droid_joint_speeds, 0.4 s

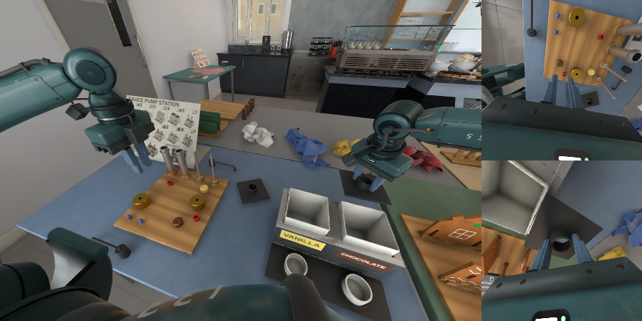R joints 112 36 -116 94 -89 79 -80, 532 -219 180, 19 -19 -96, 71 70 1, 40. L joints 120 83 -98 123 106 -106 -49, 327 352 260, 0 0 -100, 100 -4 0, 17. Torso joints 360. Base. Camera 111 26 519, 74 24 -63, 30 -95 0

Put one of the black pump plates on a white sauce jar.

[0.23, 0.35, -0.06, 0.85, -0.06, 0.10, 0.55, 0.73, 0.00, 0.00, 0.00, 0.00, 0.00, 0.00, 0.00, 0.84, 0.000, 0.000, 0.000, 0.000]
